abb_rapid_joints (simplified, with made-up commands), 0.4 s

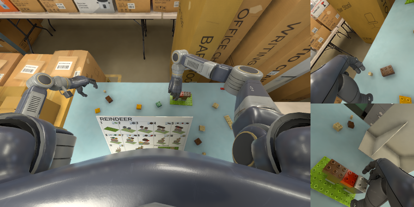R joints 19 65 -95 52 94 -96 -140, 454 -135 861, 8 -1 -100, -99 10 -8, 48, tips 15 4 124, 15 90 125, 6 44 74, -10 41 65, -22 39 58. L joints 91 56 -89 84 83 -61 -49, 443 400 913, 0 0 -100, -82 57 0, 60, tips 15 -9 124, 24 -84 126, 6 -84 125, -10 -40 66, -22 -39 59. Torso joints 671. Base. Head 0 66. Camera 93 1 1509, 40 0 -91, 0 -100 0
T_ROB_R: MoveAbsJ [18.9,65.3,-95.2,52.0,94.3,-95.8,-139.7], v10, fine, tool0;
T_ROB_R: g_MoveTo 47.8;
T_ROB_R: Set_thumb [15.4,4.0,123.5];
T_ROB_R: Set_index [15.1,89.8,124.9];
T_ROB_R: Set_middle [6.2,43.6,73.9];
T_ROB_R: Set_ring [-9.9,41.2,65.0];
T_ROB_R: Set_little [-21.8,39.5,58.1];
T_ROB_L: MoveAbsJ [90.9,56.1,-89.0,83.9,83.1,-60.9,-49.0], v10, fine, tool0;
T_ROB_L: g_MoveTo 60.2;
T_ROB_L: Set_thumb [14.7,-9.1,124.4];
T_ROB_L: Set_index [24.2,-84.2,125.5];
T_ROB_L: Set_middle [6.5,-84.5,125.5];
T_ROB_L: Set_ring [-10.1,-40.4,66.1];
T_ROB_L: Set_little [-21.6,-38.8,59.4];
Set_torso [671.3];
Set_base [0.0,0.0,0.0];
Set_head [0.0,66.0];

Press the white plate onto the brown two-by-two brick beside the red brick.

T_ROB_R: MoveAbsJ [20.7,66.8,-94.2,56.0,94.7,-98.0,-137.2], v60, fine, tool0;
T_ROB_R: Set_thumb [15.6,3.5,123.4];
T_ROB_R: Set_index [15.2,89.7,124.9];
T_ROB_R: Set_middle [6.2,43.8,73.6];
T_ROB_R: Set_ring [-9.9,40.2,65.9];
T_ROB_R: Set_little [-21.7,39.5,58.9];
T_ROB_L: MoveAbsJ [90.9,56.1,-89.0,84.0,83.1,-60.9,-49.0], v10, fine, tool0;
T_ROB_L: Set_thumb [14.7,-9.4,124.4];
T_ROB_L: Set_index [24.2,-83.7,125.5];
T_ROB_L: Set_middle [6.4,-84.3,125.4];
T_ROB_L: Set_ring [-10.1,-40.5,65.5];
T_ROB_L: Set_little [-21.4,-38.8,59.5];
